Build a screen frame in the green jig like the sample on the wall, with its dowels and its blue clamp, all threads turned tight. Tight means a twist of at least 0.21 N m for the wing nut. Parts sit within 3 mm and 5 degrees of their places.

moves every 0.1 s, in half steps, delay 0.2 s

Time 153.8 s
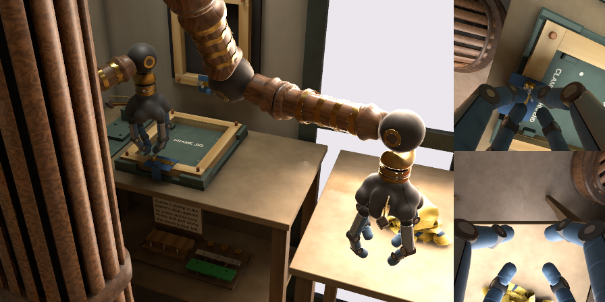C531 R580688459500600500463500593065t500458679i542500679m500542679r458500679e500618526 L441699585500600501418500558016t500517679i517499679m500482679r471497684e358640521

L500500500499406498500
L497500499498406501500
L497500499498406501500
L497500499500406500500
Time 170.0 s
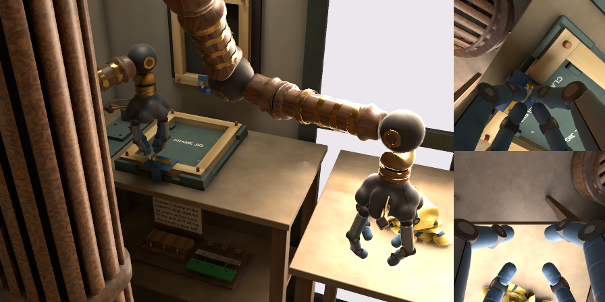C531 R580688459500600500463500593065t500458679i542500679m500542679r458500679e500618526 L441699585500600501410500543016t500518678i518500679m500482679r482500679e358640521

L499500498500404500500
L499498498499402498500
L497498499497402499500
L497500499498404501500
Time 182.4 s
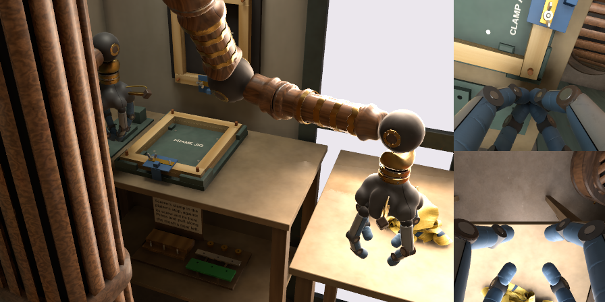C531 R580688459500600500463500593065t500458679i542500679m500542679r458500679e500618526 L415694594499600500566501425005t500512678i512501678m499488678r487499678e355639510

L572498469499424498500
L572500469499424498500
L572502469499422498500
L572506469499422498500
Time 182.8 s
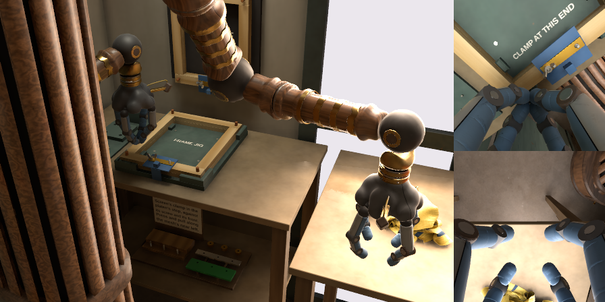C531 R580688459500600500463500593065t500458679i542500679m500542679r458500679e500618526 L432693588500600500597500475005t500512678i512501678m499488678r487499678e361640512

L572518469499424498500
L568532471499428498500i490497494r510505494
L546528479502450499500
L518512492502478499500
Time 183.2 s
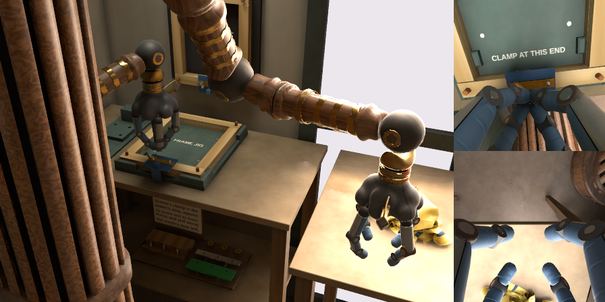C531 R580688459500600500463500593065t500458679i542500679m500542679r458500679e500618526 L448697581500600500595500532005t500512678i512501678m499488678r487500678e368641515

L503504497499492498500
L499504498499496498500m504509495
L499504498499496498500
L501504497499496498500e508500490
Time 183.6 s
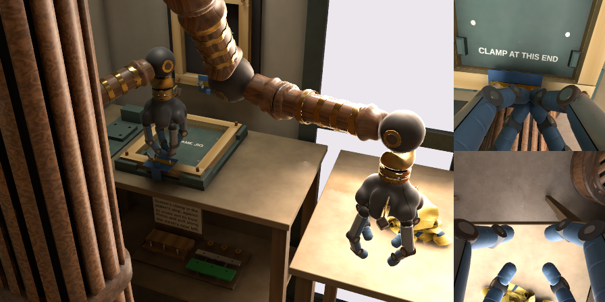C531 R580688459500600500463500593065t500458679i542500679m500542679r458500679e500618526 L453700579500600500587500549005t500512678i512501678m499488678r487500678e370641517

L501504497500496500500e515500484
L501504497500494500500e517500484
L503502497r510506495e516498486
L502500499502498499500e510498493
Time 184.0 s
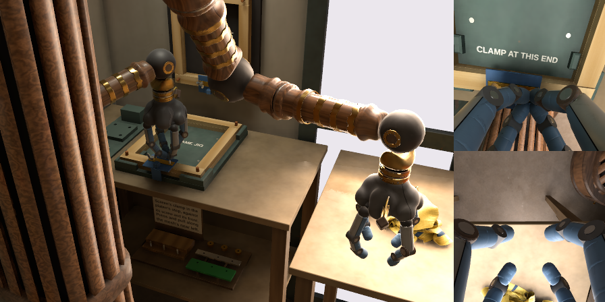C531 R580688459500600500463500593065t500458679i542500679m500542679r458500679e500618526 L454701579500600500586500551005t500512678i512501678m499488678r487500678e372641515

L500500500
hold
hold
hold
hold
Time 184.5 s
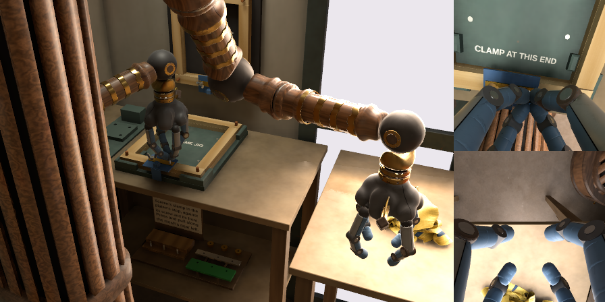C531 R580688459500600500463500593065t500458679i542500679m500542679r458500679e500618526 L455701579500600500585500553005t500513678i512501678m499488678r487500678e374641513

L497498499
Lt499492496i490496495m505509495r510506494
L496498500
hold
L497498499
hold
L497500499
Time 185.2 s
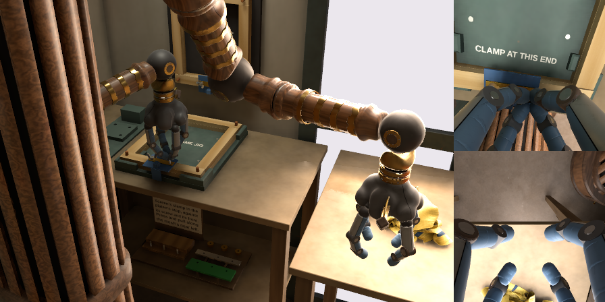C531 R580688459500600500463500593065t500458679i542500679m500542679r458500679e500618526 L454701579500600500585499553005t500512679i512501678m500488678r487500678e374641513

L497504499498498501500
L497506499
L497506499
L497508499
L497508499
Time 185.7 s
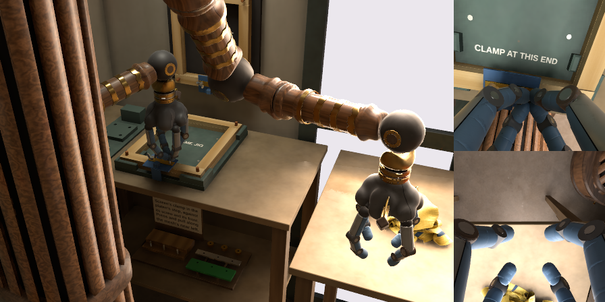C531 R580688459500600500463500593065t500458679i542500679m500542679r458500679e500618526 L454702579500600499584500554005t500512679i512501678m500488678r487500678e374641513

L497504499
hold
L497500499
hold
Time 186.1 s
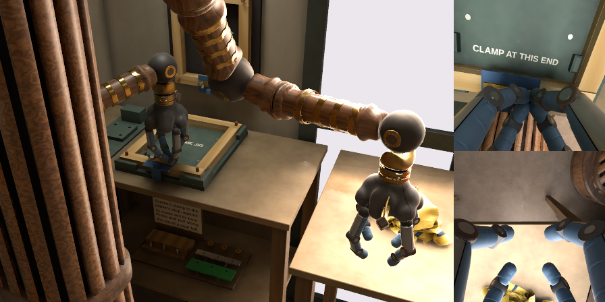C531 R580688459500600500463500593065t500458679i542500679m500542679r458500679e500618526 L454704579500600499584500554005t500512679i512501678m500488678r487500678e374641513

Lt499492495m506509495
L497500499500508500500t500496498i495497497m503505498r505504497
L497504499500524500500t500499500i499500500m500501500r501500500
L496506500500544500500t500501500i501500500m500499500r499500500
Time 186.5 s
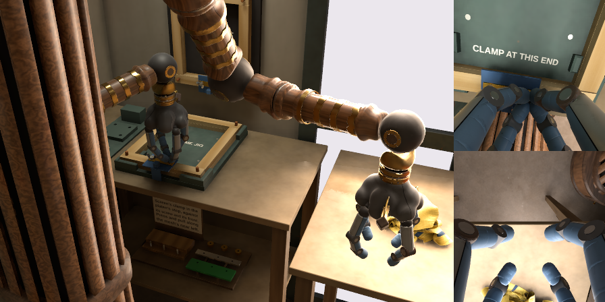C531 R580688459500600500463500593065t500458679i542500679m500542679r458500679e500618526 L454704579500600499586500552006t500513678i512501678m500487678r487500678e374641513

L495504498500570500500t500502499i502500500m501499499
L497504497500588500500t500502499i503500500m501498499r498500499
L497502499500594500500t500503500i504500500m502497500r498500499
L497502499500596500500m502497500r497500499
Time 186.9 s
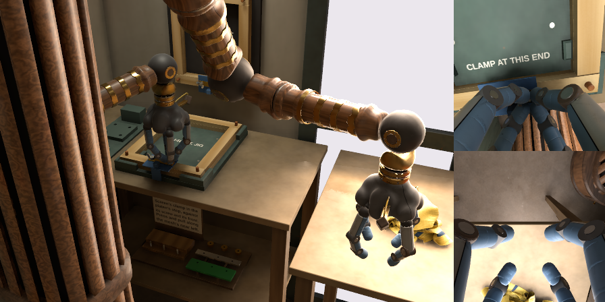C531 R580688459500600500463500593065t500458679i542500679m500542679r458500679e500618526 L454704579500600500600500505009t500515678i513501678m498486678r485500678e373641514

L497500499500594500500r499500500
L497500499498594501500t500501500m503499500
L497500499498594501500m503499500
L497500499499594498500
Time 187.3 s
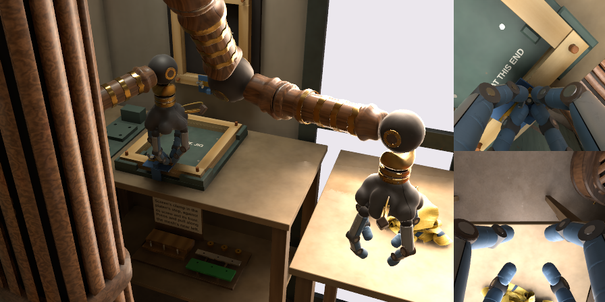C531 R580688459500600500463500593065t500458679i542500679m500542679r458500679e500618526 L454705579499600500584501445014t500517679i516501678m498483678r483500678e373641514

L497498499499594498500
L497498499500594500500
L498498501500592500500t500499500m502501500
L498500501500592500500
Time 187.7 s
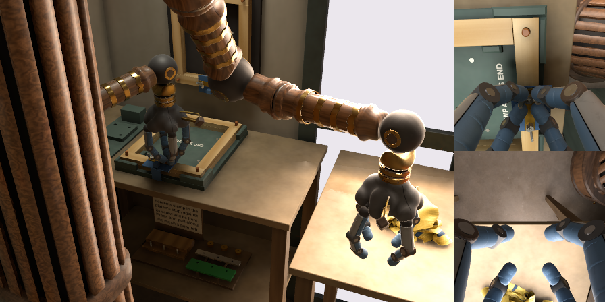C531 R580688459500600500463500593065t500458679i542500679m500542679r458500679e500618526 L454705579499600500527500404016t500518679i517501678m499482678r483500678e373641515

L497500499500594500500
L497498499500594500500t500498499
L497498499500594500500m502501500
L498500501500594500500
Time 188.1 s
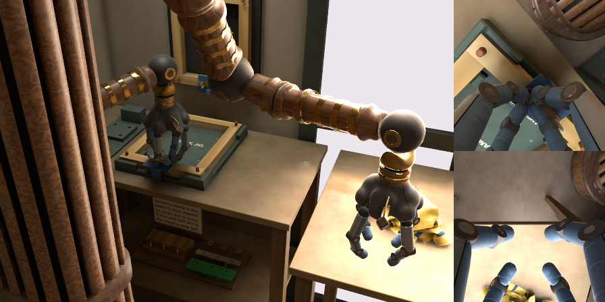C531 R580688459500600500463500593065t500458679i542500679m500542679r458500679e500618526 L454705579499600500457500410016t500518679i517501678m500482678r483500678e372641515

L498500501500594500500m502502499
L497498499500594500500
L499498498500594500500t500498499
L499500498500594500500m501502499
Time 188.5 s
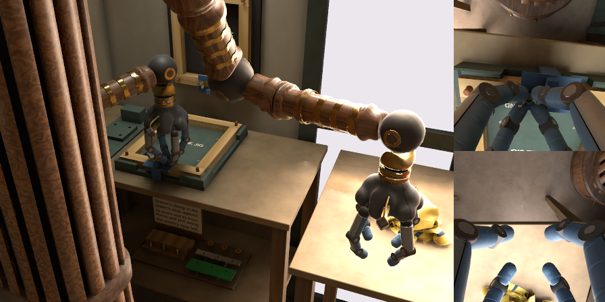C531 R580688459500600500463500593065t500458679i542500679m500542679r458500679e500618526 L454705579500600500408500461015t500517679i517501678m500483678r483500678e372641516

L497500499500594500500
L497498499500592500500
L497498499500592500500
L499498498500594500500
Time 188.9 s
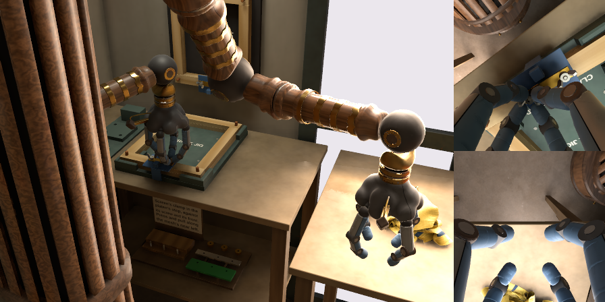C531 R580688459500600500463500593065t500458679i542500679m500542679r458500679e500618526 L454705579500600500408500539014t500517678i517501678m500483678r483500678e371641516

L497498499500594500500m500502499
L497496499500584500500
L497476499500538500500t500498500
L498458501500484500500
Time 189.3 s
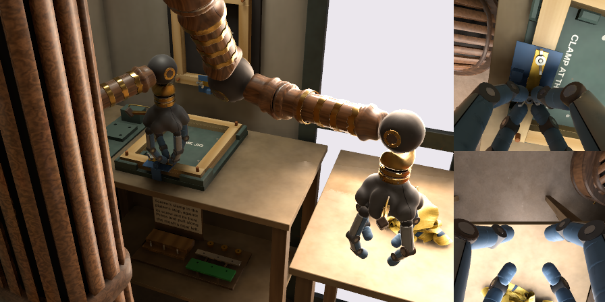C531 R580688459500600500463500593065t500458679i542500679m500542679r458500679e500618526 L454704579500600500448500585014t500517678i517501678m500483678r483500678e371641516

L498468501500442500500
L497488499500416500500t500501500i500499500m500500501
L497498499500406500500t500502500i501499500m500498501
L497500499500404500500r499500501
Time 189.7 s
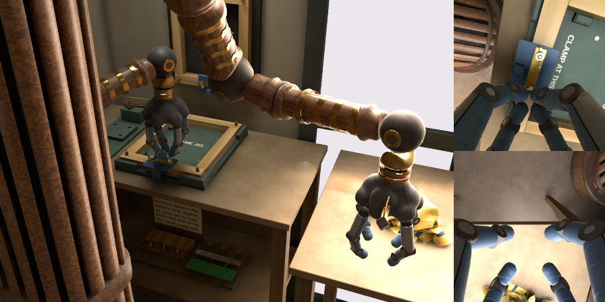C531 R580688459500600500463500593065t500458679i542500679m500542679r458500679e500618526 L454698579500600500432500574011t500515678i517501678m500485677r483500678e371641517

L497500499500404500500
L497500499500406500500t500501501i501500501
L497500499502406499500
L498500501502406499500t500501500
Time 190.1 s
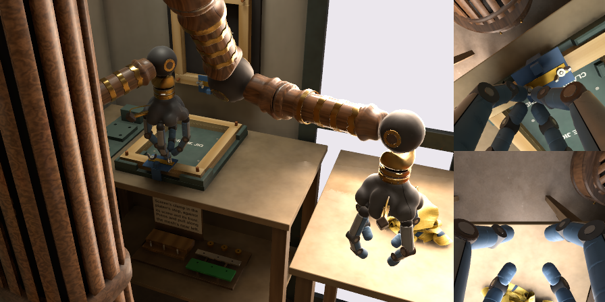C531 R580688459500600500463500593065t500458679i542500679m500542679r458500679e500618526 L454699579499600500400499510014t500517678i517500678m500483678r482500679e372641517

L497498499500406500500
L497498499499404498500
L497500499499404498500
L497500499500406500500
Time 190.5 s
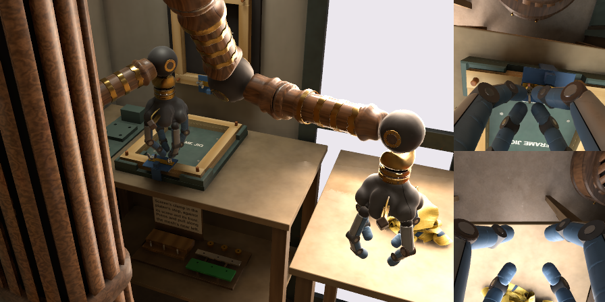C531 R580688459500600500463500593065t500458679i542500679m500542679r458500679e500618526 L454699579499600500419499441016t500518679i518500679m500483678r482500679e372641516

L498498501500406500500
L497498499500406500500
L497498499500406500500
L497500499502406499500
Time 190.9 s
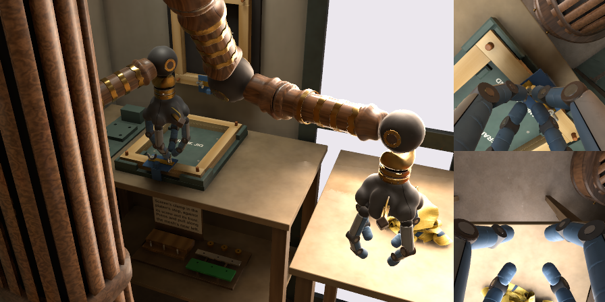C531 R580688459500600500463500593065t500458679i542500679m500542679r458500679e500618526 L454699579499600500479500402016t500518679i518500679m500483679r482500679e373641516

L497500499502406499500
L497498499500404500500
L497498499500404500500
L497500499502406499500
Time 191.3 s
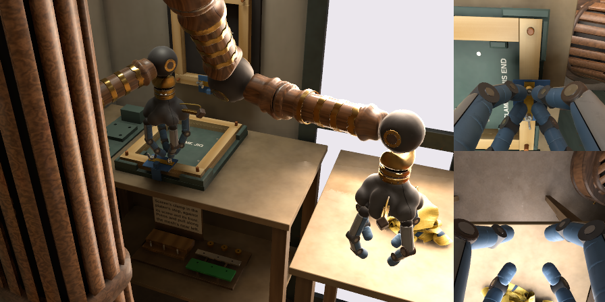C531 R580688459500600500463500593065t500458679i542500679m500542679r458500679e500618526 L454699579499600500549500413016t500518679i518500679m500483679r482500679e373641515

L497500499502406499500
L497498499499406498500
L497498499499406498500
L497500499500406500500
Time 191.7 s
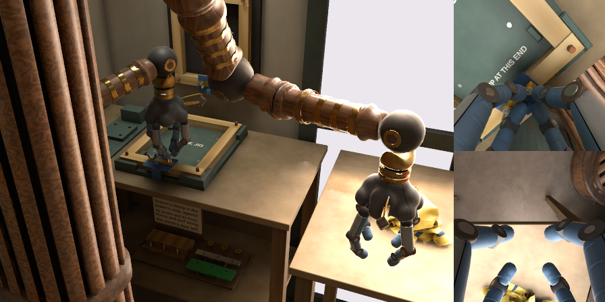C531 R580688459500600500463500593065t500458679i542500679m500542679r458500679e500618526 L454699579500600499597500476016t500518679i518500679m500483679r482500679e373641515

L497500499500406500500
L497516499500446500500
L497538499500500500500
L496534500502520499500
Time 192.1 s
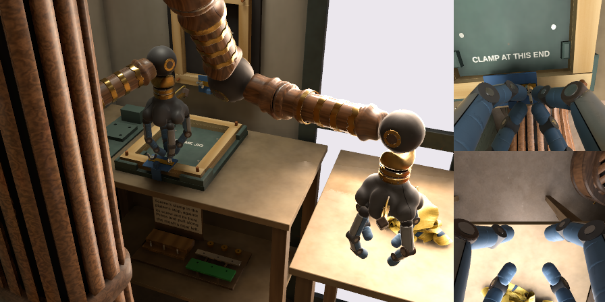C531 R580688459500600500463500593065t500458679i542500679m500542679r458500679e500618526 L454699579500600499594500535016t500518679i518500679m500483678r482500679e374641514

L497514499
hold
Li499501499
L497500499500502500500
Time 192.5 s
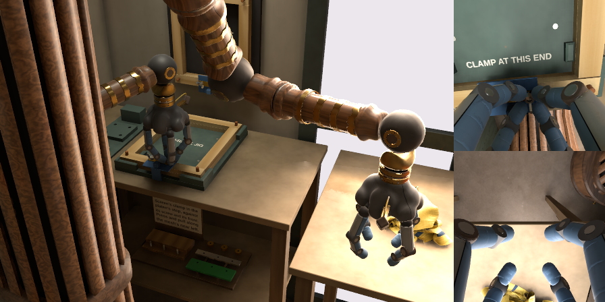C531 R580688459500600500463500593065t500458679i542500679m500542679r458500679e500618526 L454705579500600500596500527016t500518679i518499679m500483678r482501679e373641514

L497500499500530500500
L497498499500568500500
L497498499500588500500
L497500499500594500500
L497500499500596500500r501498499
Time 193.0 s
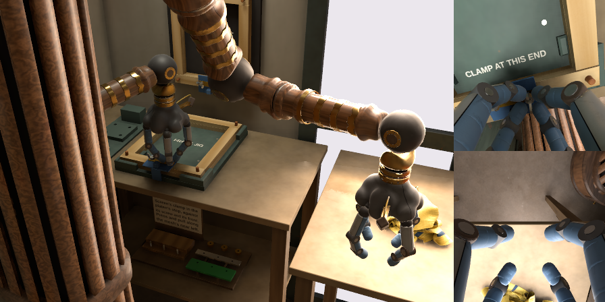C531 R580688459500600500463500593065t500458679i542500679m500542679r458500679e500618526 L454705579500600500600500502016t500518679i518499679m500483678r482501679e373641514

L497498499500596500500i498502499
L498498501500594500500
L498498501500594500500i498502500r501498500
L497498499498594501500
